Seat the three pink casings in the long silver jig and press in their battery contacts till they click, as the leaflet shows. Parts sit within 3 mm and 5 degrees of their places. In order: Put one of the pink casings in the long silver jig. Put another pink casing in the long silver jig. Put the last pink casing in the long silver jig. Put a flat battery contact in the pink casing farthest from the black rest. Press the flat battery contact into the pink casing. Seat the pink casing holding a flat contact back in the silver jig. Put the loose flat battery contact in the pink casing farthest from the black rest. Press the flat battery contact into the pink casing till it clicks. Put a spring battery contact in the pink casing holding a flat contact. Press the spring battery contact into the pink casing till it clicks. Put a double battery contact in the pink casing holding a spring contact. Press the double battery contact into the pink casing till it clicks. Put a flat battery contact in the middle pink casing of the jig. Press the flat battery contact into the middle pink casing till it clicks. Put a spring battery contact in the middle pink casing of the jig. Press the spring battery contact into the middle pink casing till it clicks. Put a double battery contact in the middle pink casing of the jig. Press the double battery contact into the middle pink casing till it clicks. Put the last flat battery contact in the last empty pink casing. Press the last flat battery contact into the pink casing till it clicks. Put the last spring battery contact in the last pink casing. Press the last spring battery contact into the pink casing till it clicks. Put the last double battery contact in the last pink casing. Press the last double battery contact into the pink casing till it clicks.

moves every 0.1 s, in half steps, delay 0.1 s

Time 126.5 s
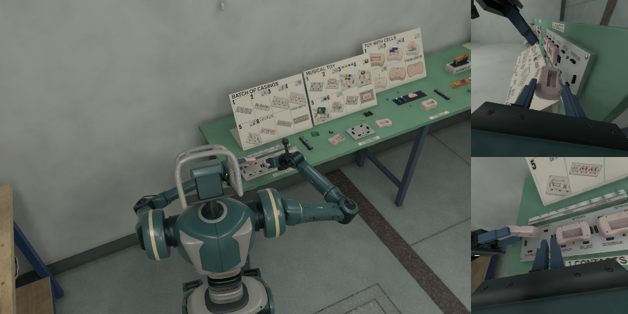C543 R521833601449559563585523548006e593817508 L493837600578520559471595507050e385831529

R485504488492514533500 L498500489501498494500
R486504490491514531500 L498500489501496494500
R486504490492516533500 L498500489500496493500e512538474
R488504489492516533500 L500502488500496493500e514538473
R488504489494514532500 L500502488503496493500e512534474
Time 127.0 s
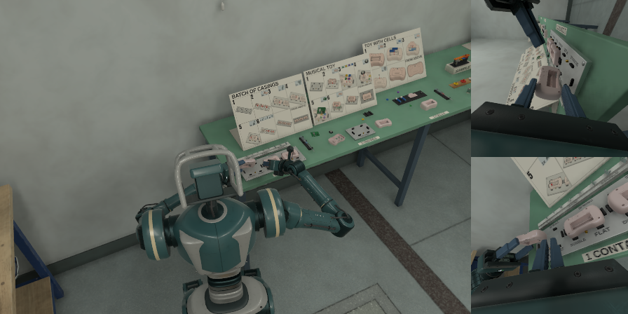C543 R517835598441544567577555532006e588832499 L492837597577514562477597506050e387842522

R486504490493514530500 L498500489503498493500e512534474
R486504490491514531500 L498500489501498494500
R488504489492514533500 L498502489501496494500
R488504489492516533500 L498500489500496493500e515530472
R488502489491516531500 L499500491500496493500e515528472
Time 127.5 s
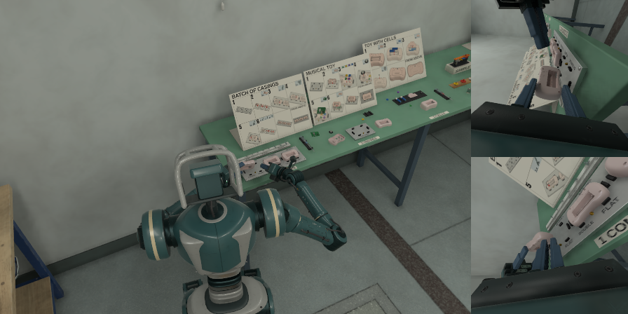C543 R514836595439531573560578518006e580844491 L491837594576509565483598507050e390850515

R489504490491514531500 L499502491501496494500e514524477
R489504490494514532500 Le509514485
R489504490494514532500
R490504495492514533500
R490508499492514533500 L500500500
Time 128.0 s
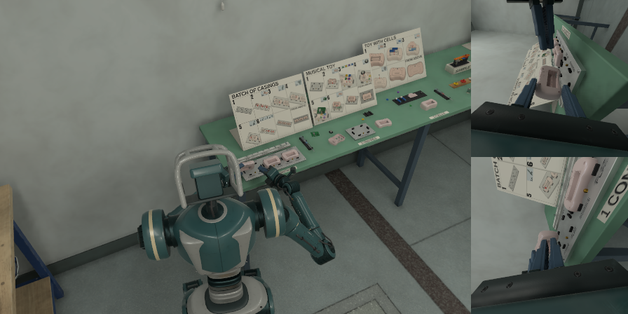C543 R511837592442518579535594505006e568854483 L491837593575506566485599507050e392853512

R488506503492516533500
R487508506491516531500
R487508506491514531500
R490510506492514533500
R490508506492514533500
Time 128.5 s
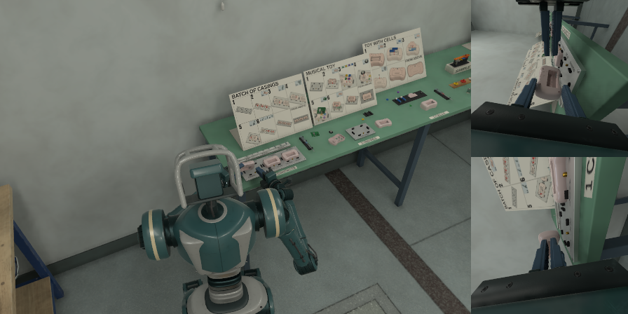C543 R508839593449508585507600495006e553862478 L491837593575506566485599507050e392853512

R490508506493514530500
R490508506493514530500
R492510505492514529500e435512486
R493508504494510520500
R495504503497506514500
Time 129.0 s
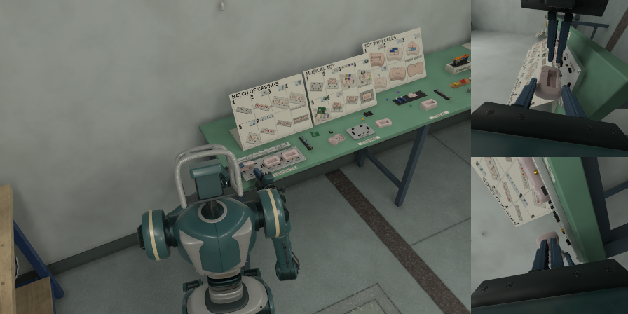C543 R505842595459501591478597489006e534867474 L491837593575506566485599507050e392853512

R498502501500504507500
hold
hold
hold
R500504500500496500500
R499508503500492500500
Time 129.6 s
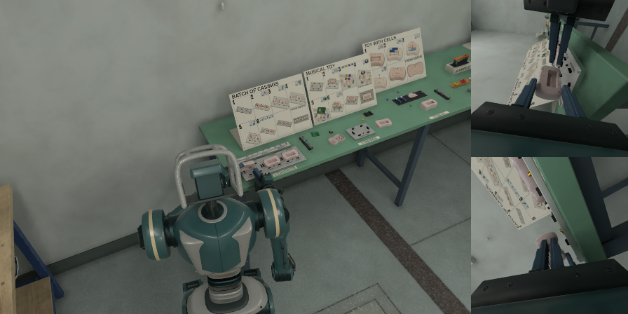C543 R505842595461500592473596489006e529868473 L491837593575506566485599507050e392853512

R497508507500492500500
R495504510500494500500
hold
hold
hold
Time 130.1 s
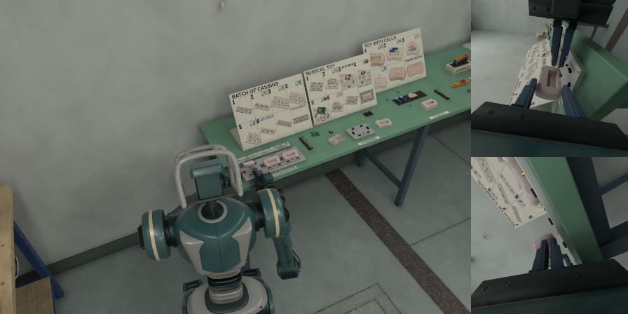C543 R504843597456500590474596488006e535868476 L491837593575506566485599507050e392853512

R492500498500496500500
R483498496500494500500
R481498496502494499500
R481496496502494499500
R482498497501494497500
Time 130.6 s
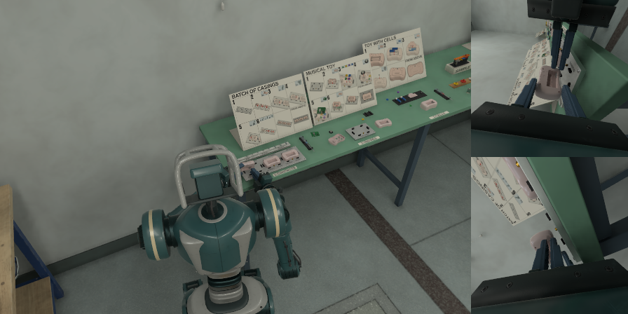C543 R501843596453499588475596487006e536867476 L491837593575506566485599507050e392853512

R483498499
R489500502500498500500
hold
R500500500
hold
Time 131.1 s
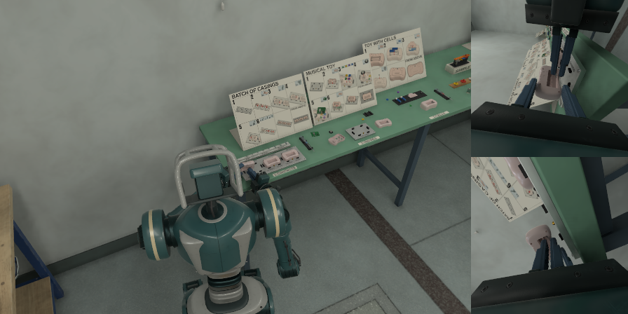C543 R498843596450499587476596487006e535868477 L491837593575506566485599507050e392853512

hold
R499500503
L500500500503500501500
R498498504 L502500499508502505500e504504495
R498498504 L502500496511502510500
L502498496515500512500e509508492
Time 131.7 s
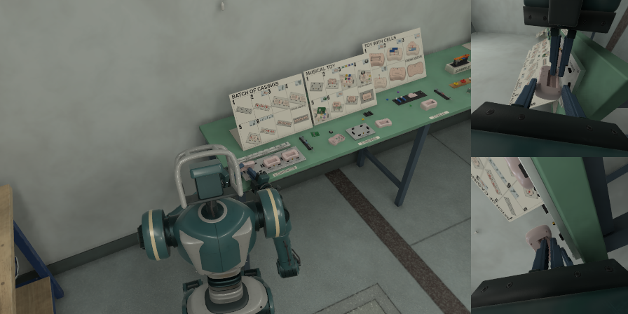C543 R497842596450500587476596487006e535868478 L491837593575506566483598511050e393853512

L502496496518500514500e511510491
L503498498517502516500e510508494
L502498499516502514500
L503498498515502512500e505504497
L502498496515500512500
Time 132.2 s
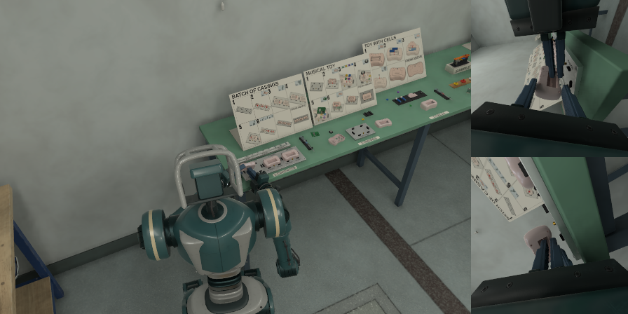C543 R497842597450500587476596486006e535868478 L492837592575505566471592526050e395855510

L502500496512500511500e505504497
L502498499511502510500
hold
L500500500501500502500
hold
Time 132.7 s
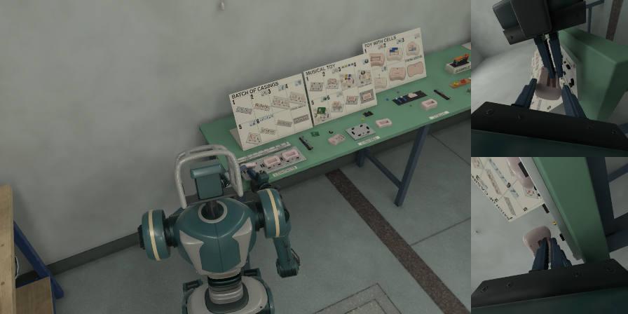C543 R497842597450500587476596487006e535868478 L492836592575505566464587534050e395855510

hold
R500500500503502501500 L501498497505500504500e507504493
R501498497506502501500 L502496496509500506500e509506492
R501498497507502503500 L502494496510500508500e508504495
R502498499508502505500 L502496496508500509500
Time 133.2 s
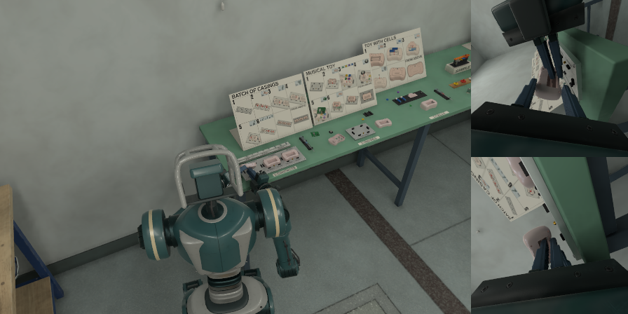C543 R497842596451497587475596489006e536868477 L493836591575505566461584538050e396856509

R501496497508502505500 L502496496508502509500e505504497
R501496497507502503500 L502496496510502508500
R501496497507502503500 L502496496510500508500
R501498497508502505500 L504496495510500508500e507504496
R501498497508502505500 L504496495510502508500e508504495
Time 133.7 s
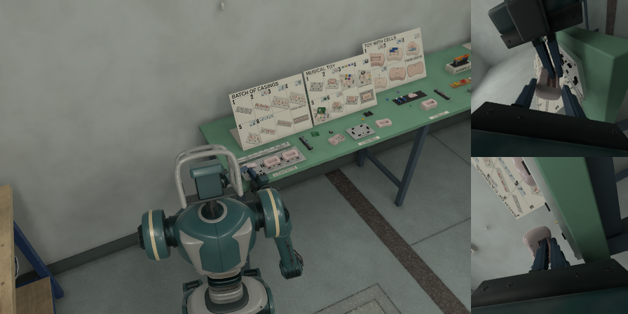C543 R498841596453489588471596497006e540867476 L493835590575506566454577545050e398857508

R502496499505502504500 L502496496510502508500
R502498499504502502500
hold
R500500500
hold
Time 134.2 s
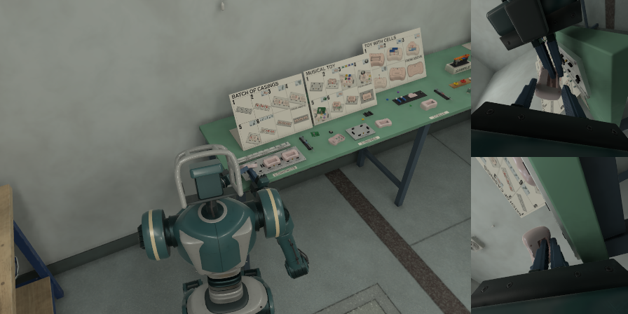C543 R498841595455484588469595501006e544865476 L494834589575505566451572549050e398857508

hold
hold
hold
hold
hold
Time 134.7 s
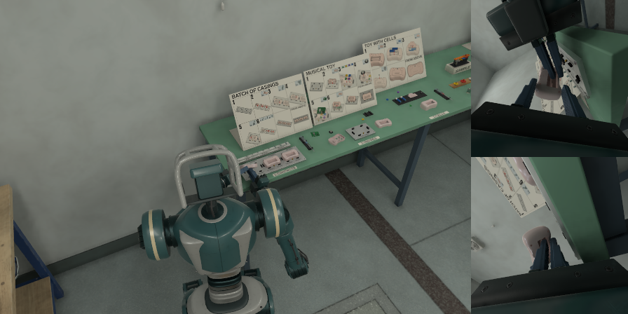C543 R498840595455484588469595501006e544865476 L494834589575505566451572549050e398857508

hold
hold
R500500500500500500494
hold
hold
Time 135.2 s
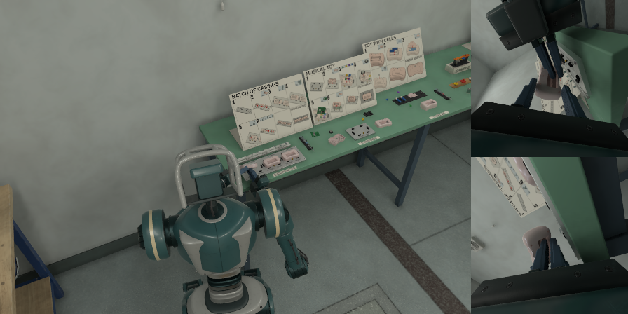C543 R498840595455484588469595501002e544865476 L494834589575505566451572549050e398857508

hold
hold
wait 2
R503500493
R506500487
R509498485
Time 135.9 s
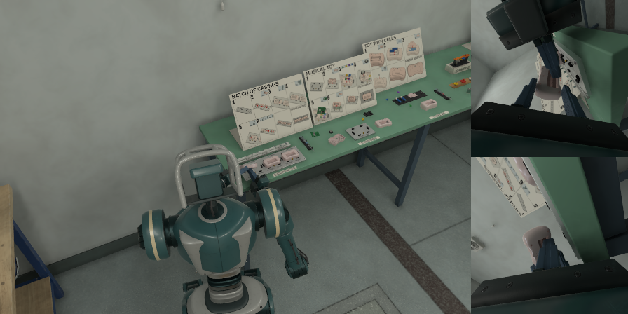C543 R498840594455484588469595501000e545865475 L494834589575505566451572549050e398857508

R508498486
hold
hold
R500500500
hold
hold
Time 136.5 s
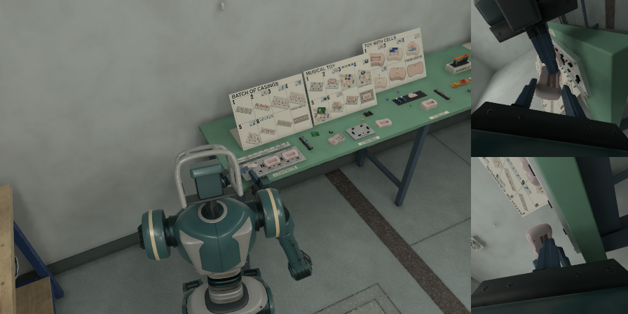C543 R499840592455484588469595501000e547864473 L494834589575505566451572549050e398857508

L498500501493498497500
R500500500499500498500 L495498503486496492500
R501496497500498493500 L493496504479494489500
R501490497500494486500e506500506 L490496506474494485500
R500486496500490477500e515498512 L490496506471494483500
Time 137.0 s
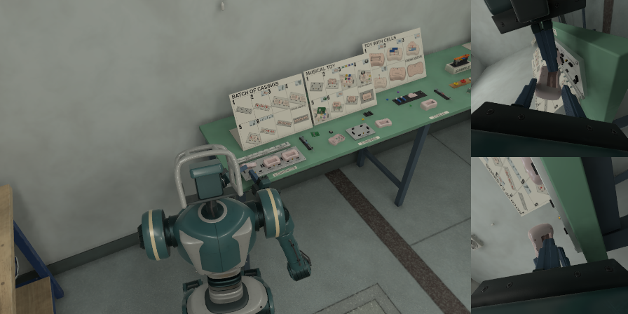C543 R499840592453486587472596501000e546864473 L492834590573509568455581538050e400858507

R500482496500486469500e522496520 L490496506469492484500
R500478493500486467500e530492526 L490496506469492484500
R501478494500486467500e540490530 L490496506471492483500
R501480494500486467500 L488498507471492483500
R500480493500486467500 L488498507469492484500
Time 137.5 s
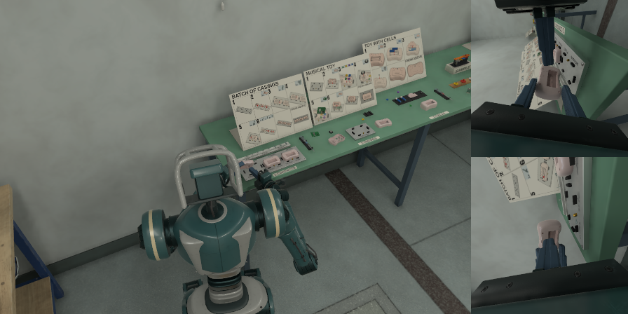C543 R500834590440504580505600499000e555862481 L489833592570518569469595507050e407860505

R501482494499486465500 L487498506469492484500e527502497
R502486496499484465500 L487502506471492483500e526502496
R502494499500484467500 L489502505471492483500e522500498
R499502503500486467500 L487504506469492484500e522498501
R499506506500486467500 L487502506469494484500e521496503
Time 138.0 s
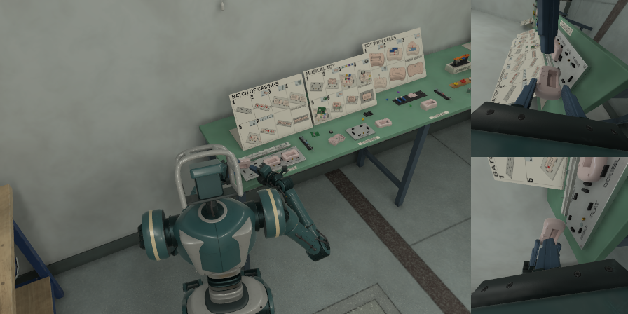C543 R500831590434525571537593502000e569854493 L485833594569527567485596476050e414860505

R500508507500486467500 L487502506469494484500e517496504
R500510507499486465500 L489502505471492483500e505494511
R500510507499486465500 L487502506471492483500e491492515
R500510507500486467500 L485502507469492484500e493490516
R501510506500486467500 L487500506469492484500e493490516
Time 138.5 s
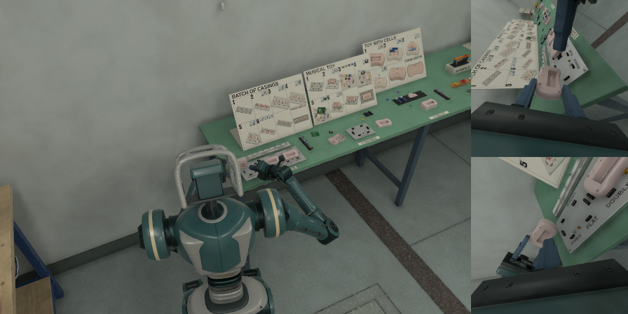C543 R500833592437546563564576509000e578843506 L482834596570535562502586449050e415858508

R501510506500486467500 L489502505471492483500e487490517
R501508506500484467500 L486502504471492483500
R503508508499484465500 L486500504469494484500
R505508508499486465500 L490500504469494484500e498490515
R504506507500486467500 L489502505472492485500e486490516
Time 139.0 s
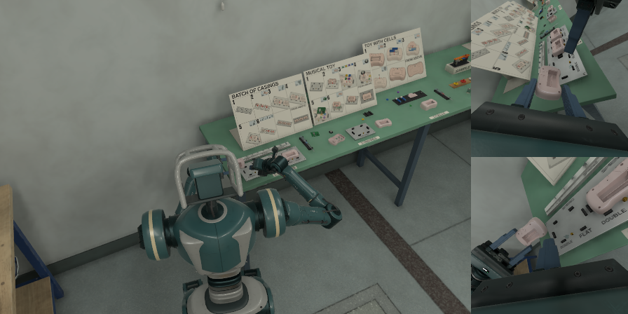C543 R501836594447565554583552519000e581834519 L479834597572542555518565427050e414856512

R504508507502486466500 L486502504471492483500e491492512
R503508508502486466500 L487500506469492484500e504492510
R503506508500486467500 L489500505469492484500
R505506508500486467500 L489500505471492483500e496492512
R505506508500486467500 L488500503471492483500e482490513
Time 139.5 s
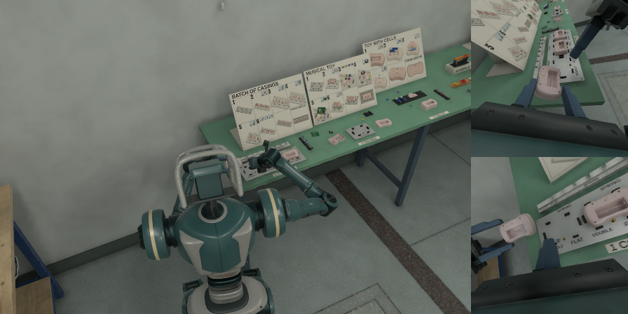C543 R502838596464579549592522532000e577829530 L475834598575545548532538413050e413853515

R505506508499488468500 L488500503469494484500
R504504507500488469500 L489500505471494483500
R503504505500490477500 L489500505472492485500
R502502503500494486500 L490498504473492486500
R501502502500496493500 L492498503481496488500
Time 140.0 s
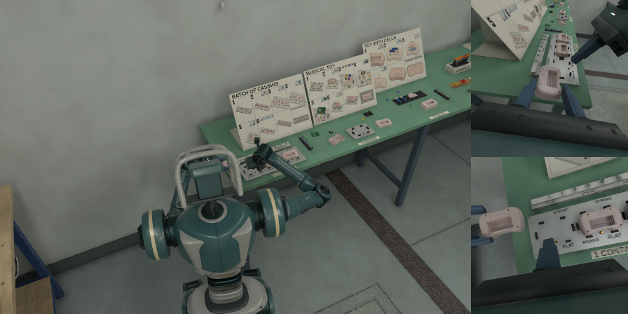C543 R503839597479586546591500541000e572826538 L472834599579546540542507409050e412851517

L494500501489498493500
L497502502493498497500
hold
hold
hold
R497510502496502498500
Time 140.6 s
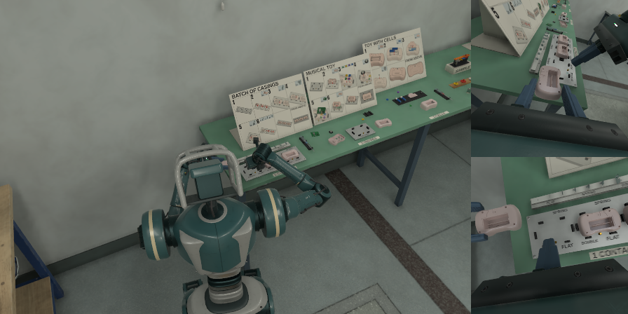C543 R503839598480586546591499542000e572826538 L471834599580546538543500410050e412851518

R494522506492502495500
R491528508490500495500 L500500500
R491530508488500496500
R493526507491502496500
R496520505
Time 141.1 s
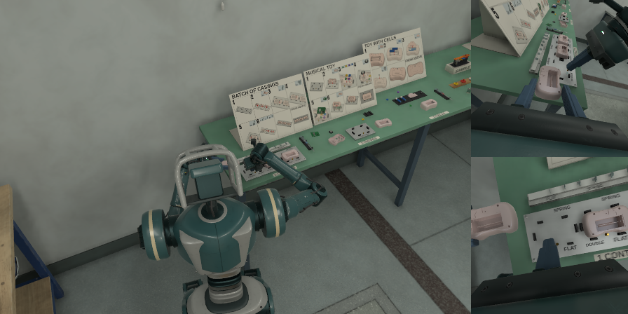C543 R502845599483590539591499541000e568828541 L472834599580546538543500410050e412851518

R498512501497500499500
hold
hold
hold
R500502500
R500506500
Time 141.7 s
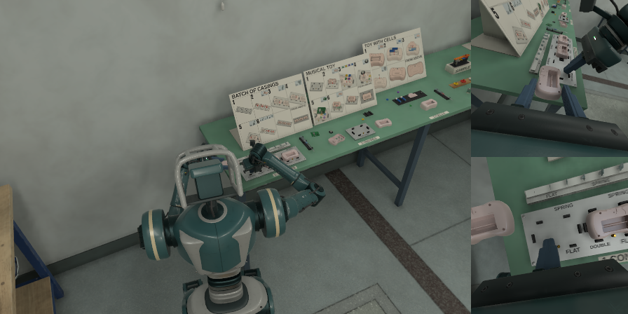C543 R501847600484592537591499540000e567828541 L472834599580546538543500410050e412851518

R500508500
R500506500
hold
hold
hold
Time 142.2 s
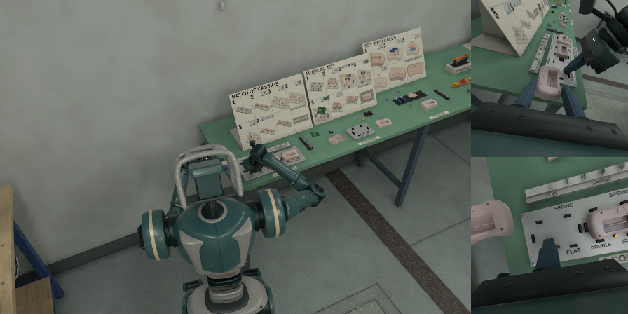C543 R501848600484591537591499540000e567829541 L472834599580546538543500410050e412851518

R495504508
R495504515500498500500
R495504515500490500500
R498504508500482500500
R499502506500478500500
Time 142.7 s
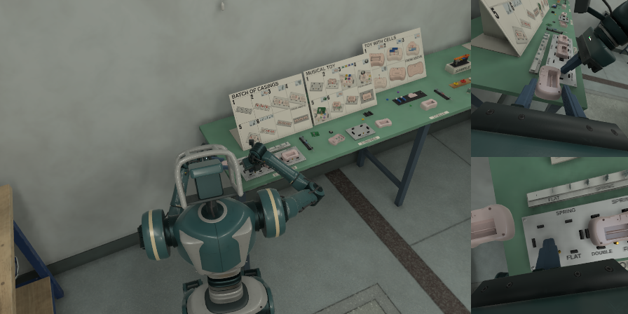C543 R500848602482592536588499547000e566828542 L472834599580546538543500410050e412851518

R499502506500476500500
R499502506500476500500
R499502506500476500500
R500502507500476500500
R501502506500476500500
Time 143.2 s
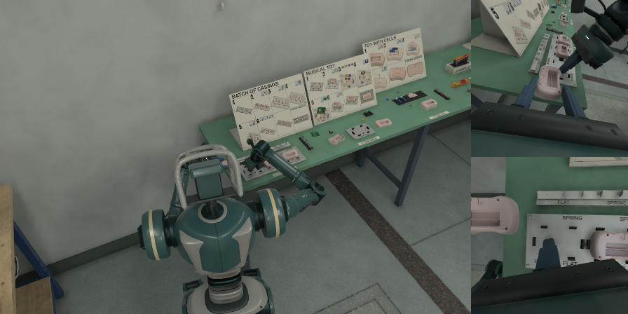C543 R500848603474592530575500566000e567827541 L472834599580546538543500410050e412851518

R500502507503476501500
R499502506501476502500
R500502504500476500500
R500502504500476500500
R499502506500476500500
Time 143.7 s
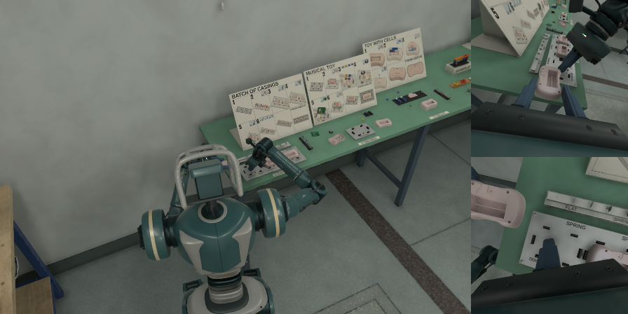C543 R500848604468592524560499580000e568826542 L472834599580546538543500410050e412851518

R499502506500476500500
R499502506500476500500
R500502504500478500500
R500502504502482499500
R500500504502486499500
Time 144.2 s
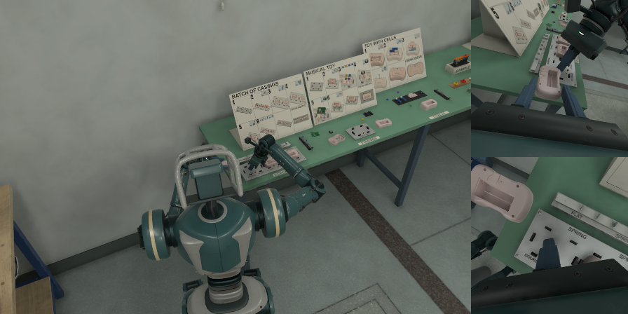C543 R500848605464592516539500592000e567825543 L472834599580546538543500410050e412851518

R499496503
R500492500
R500488500499504498500
R503488501498508497500
R504490502498512497500
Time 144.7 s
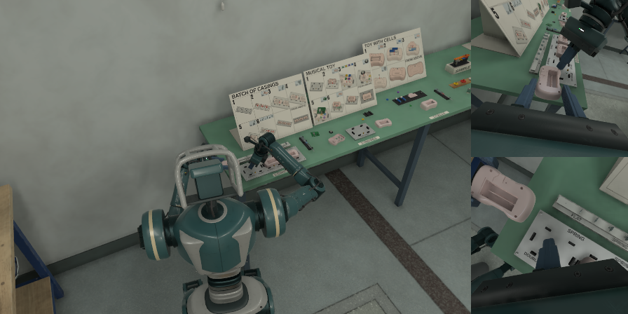C543 R500846605465592515539500592000e566823545 L472834599580546538543500410050e412851518

R504490502498514497500
R504488502498514497500
R504488502499512494500
R503492501499510494500
R503494501498508497500
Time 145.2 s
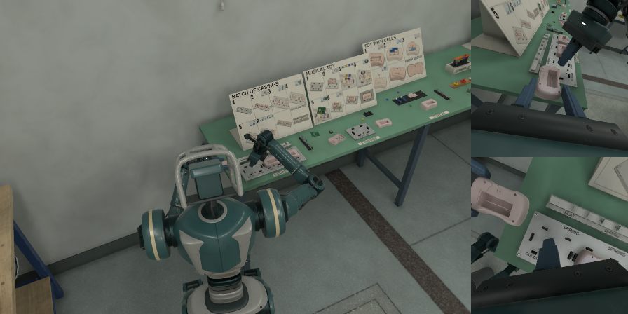C543 R501844606470594518549499587000e566822546 L472834599580546538543500410050e412851518

R503496501
R500498500500502500500
hold
hold
R502502496498506497514
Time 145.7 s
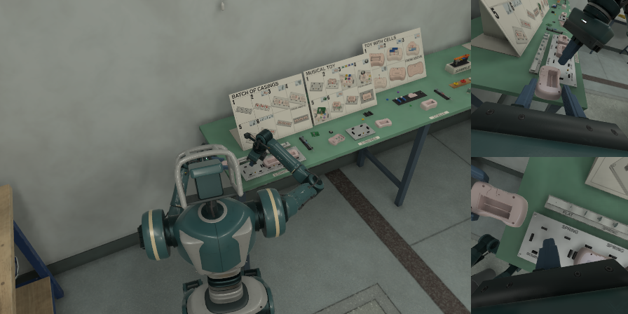C543 R501843606472594518552499586000e565822546 L472834599580546538543500410050e412851518

R505502492494512494500
R507502489490518492500
R509504485488524489500
R508504483487528487500
R510504482487530487500e496482512
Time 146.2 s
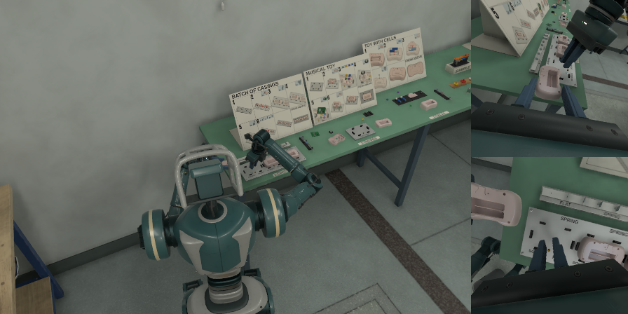C543 R503844602483598514567501574014e563821548 L472834599580546538543500410050e412851518

R510504482486528485500e500474512
R510504482484528486500e498472513
R510504482485528488500e497476511
R510504482487528487500e499474510
R510502482487528487500e497474511
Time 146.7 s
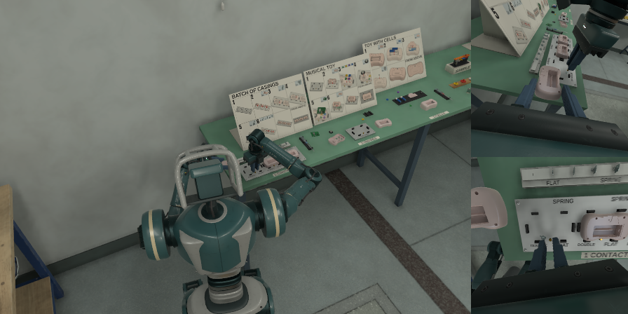C543 R506845598497600504583500555014e563815551 L472834599580546538543500410050e412851518

R508502483488524489500e498478508
R507510489490516492500e500484504
R503516493495510496500e501492502
R501512497e502500499
hold
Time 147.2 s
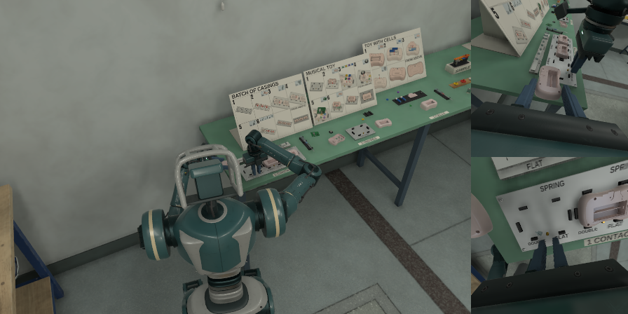C543 R507847595505600496591497540014e563810552 L472834599580546538543500410050e412851518

hold
hold
R500508500
R500514500e503492501
R499510506e502486503
R496502509e494486509
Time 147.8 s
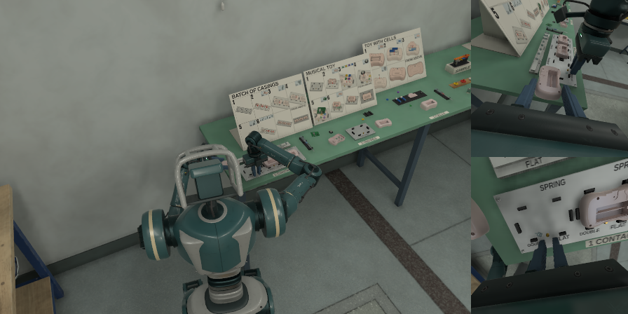C543 R507849595505600496591497541014e564809552 L472834599580546538543500410050e412851518

R494502513
R492502514
R494502513
R495502515500500500500
R495502515
